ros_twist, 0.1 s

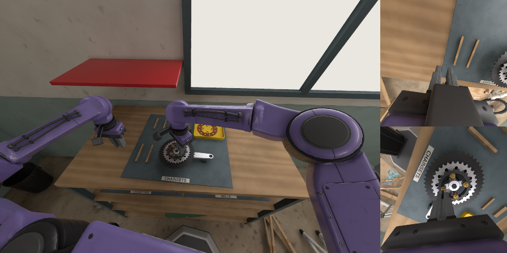R 440 128 119, 0 0 -100, 64 77 0, 4. L 398 406 123, 0 0 -100, 13 -99 0, 16. Base. Head 13 46. Camera 129 18 597, 68 15 -72, 22 -98 0

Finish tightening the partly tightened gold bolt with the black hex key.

right_twist: {linear: {x: 0.007, y: 0.014, z: 0.004}, angular: {x: -0.01, y: -0.01, z: 1.80}}
right_gripper: {position: 0.000}
left_twist: {linear: {x: 0.000, y: 0.000, z: 0.000}, angular: {x: 0.00, y: 0.00, z: 0.00}}
left_gripper: {position: 0.016}
cmd_vel: {linear: {x: 0.000, y: 0.000}, angular: {z: 0.00}}
head: {pan: 0.00, tilt: 0.00}
